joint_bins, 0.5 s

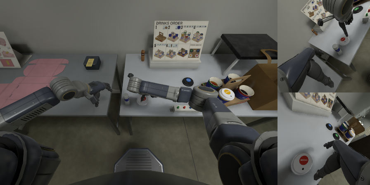R joints 8 59 -89 76 30 -107 126, 491 -72 105, -1 -1 -100, 51 -86 1, 96, tips 15 -12 123, 23 106 124, 6 107 125, -10 40 66, -21 39 60. L joints 76 74 -101 120 58 -53 21, 421 201 203, 0 0 -100, -88 48 0, 96, tips 15 12 123, 23 -105 124, 6 -106 126, -10 -40 66, -22 -39 59. Torso joints 672. Base. Head 0 56. Camera 105 1 721, 56 0 -83, 0 -100 0

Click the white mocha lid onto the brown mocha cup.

88 125 137 71 129 155 128 255 128 128 128 128 128 128 128 128 128 128 128 128 128 128 128 128 128 129 129 128 127 129 255 128 128 128 128 128 128 128 128 128 128 128 128 128 128 128 127 128 128 128 128 128
